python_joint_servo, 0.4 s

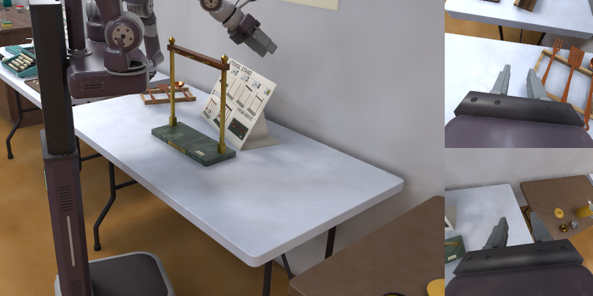R joints 16 -19 43 116 4 -9 145, 463 -312 1260, 73 -23 -65, 7 -92 40, 48. L joints 50 61 55 46 -105 41 -27, 260 639 888, -23 71 -67, 96 28 -4, 36. Torso joints 884. Base. Camera -197 -1638 1622, 33 84 -42, 93 -36 3
right.servo_j([0.287, -0.336, 0.747, 2.021, 0.070, -0.164, 2.536])
right.gripper.move(0.048)
left.servo_j([0.871, 1.068, 0.956, 0.799, -1.827, 0.709, -0.464])
left.gripper.move(0.036)
torso.move(0.884)
base.move(0.000, 0.000, 0.000)

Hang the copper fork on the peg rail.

right.servo_j([0.284, -0.329, 0.746, 2.017, 0.088, -0.165, 2.519])
left.servo_j([0.869, 1.075, 0.949, 0.796, -1.821, 0.709, -0.471])
base.move(-0.061, 0.079, -0.156)
